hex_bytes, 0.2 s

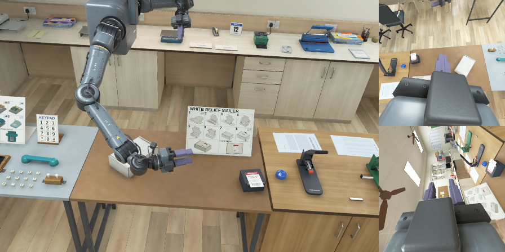R 39 936 1058, 95 0 30, 0 100 0, 35. L -19 685 1682, -2 62 -78, -95 22 20, 0. Base. Camera 1442, 2 59 80, 100 -4 0

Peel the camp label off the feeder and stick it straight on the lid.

800800800800800800A0A800800800800800800FFF8A177E97D
